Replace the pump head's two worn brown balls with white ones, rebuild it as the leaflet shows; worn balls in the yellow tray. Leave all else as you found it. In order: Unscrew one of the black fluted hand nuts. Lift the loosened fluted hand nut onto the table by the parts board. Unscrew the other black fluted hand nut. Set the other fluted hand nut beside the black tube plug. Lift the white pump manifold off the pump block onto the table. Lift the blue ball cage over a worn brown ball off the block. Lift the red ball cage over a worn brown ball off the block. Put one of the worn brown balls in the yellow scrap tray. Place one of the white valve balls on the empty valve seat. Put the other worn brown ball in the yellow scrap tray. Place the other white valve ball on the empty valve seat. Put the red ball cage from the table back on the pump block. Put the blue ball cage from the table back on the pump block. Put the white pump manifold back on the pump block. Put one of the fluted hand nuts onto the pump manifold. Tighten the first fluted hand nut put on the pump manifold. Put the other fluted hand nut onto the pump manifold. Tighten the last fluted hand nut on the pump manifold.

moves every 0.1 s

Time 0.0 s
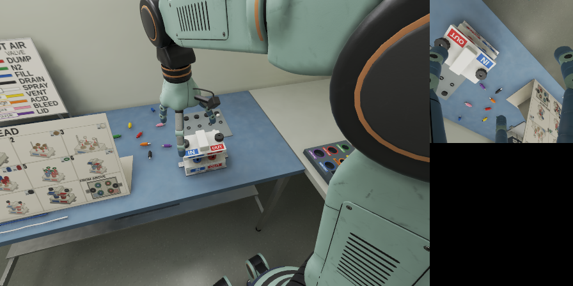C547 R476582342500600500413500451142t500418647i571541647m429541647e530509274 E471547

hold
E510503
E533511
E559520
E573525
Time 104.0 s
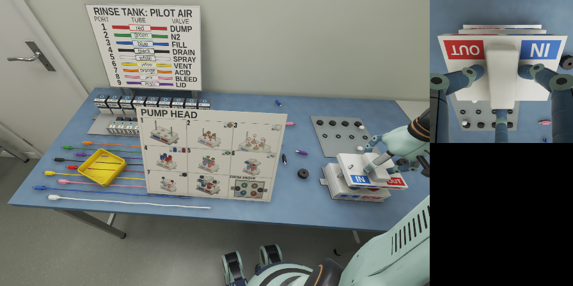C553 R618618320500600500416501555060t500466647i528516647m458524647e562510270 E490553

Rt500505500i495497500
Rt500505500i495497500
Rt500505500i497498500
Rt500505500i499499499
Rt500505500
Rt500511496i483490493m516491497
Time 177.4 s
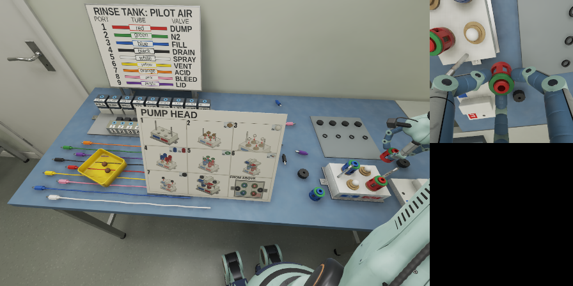C553 R642621334501600500568500574031t500477646i520511647m479512646e580521283 E490553

R459477481500500501500t500507497i490495495m509495496
R468485483t500508497i489494495m510494496
R479491488
R488495493
R493497496t500506498i493496497m507496497
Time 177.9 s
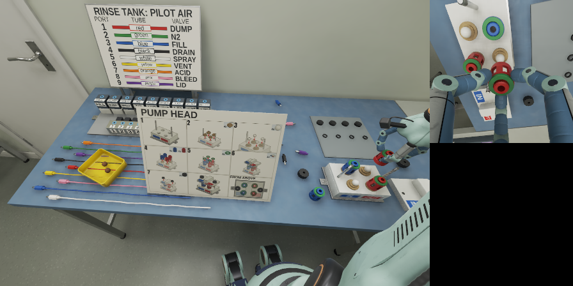C553 R626613326500600500568500574031t500477646i520511646m479512646e567512274 E490553

hold
R499500500
hold
hold
R500509500
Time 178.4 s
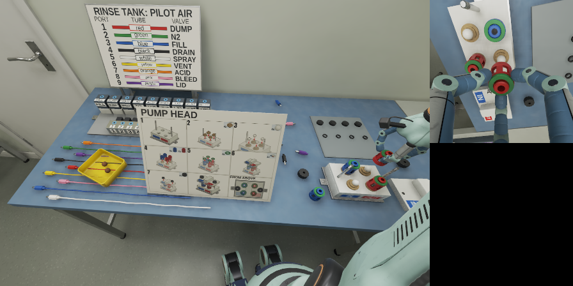C553 R626613326500600500568500574031t500477646i520511646m479512646e566512274 E490553

R500519499
R501524500
R501524500
R500520500
R499515500
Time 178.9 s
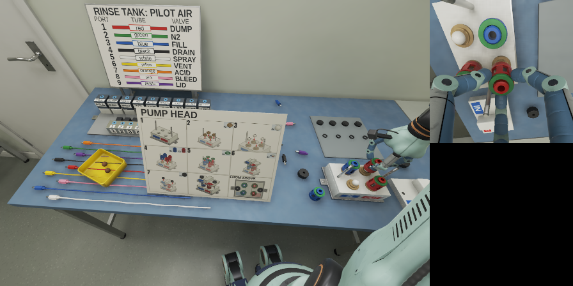C553 R626625326500600500568501574031t500477646i520511646m479512646e570515277 E490553

R500511500
R500508500
R500506500
R500505500
R500504500
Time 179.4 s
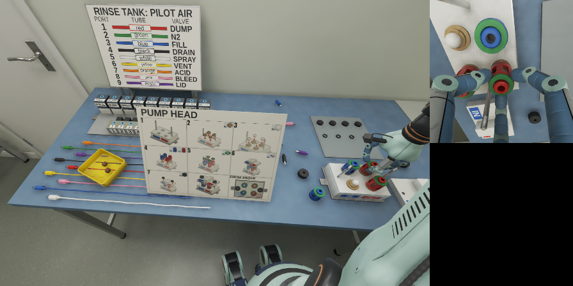C553 R626629326500600500568500574031t500477646i520511646m479512646e571516279 E490553

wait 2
Rt500505499i494496498m506497498
Rt500502499i498499499m502499499
Rt500499500i501501500m499501500
Rt500497500i503502500m497502500
Rt500495500i504502500m496502500
Rt500493500i507504500m494503500
Ri505503500m496502500
